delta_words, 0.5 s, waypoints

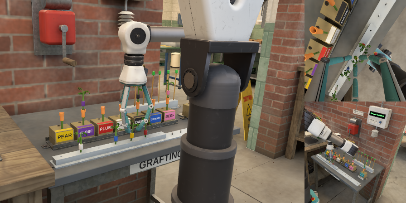R -49 334 886, 0 100 0, 60 0 -80, 28, tips 0 -20 199, 17 10 199, -18 10 200. Camera 401, 1 27 96, 100 -5 0

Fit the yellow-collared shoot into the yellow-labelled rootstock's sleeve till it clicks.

R right 2 down 22 close 13t500508500i494497500m507496500
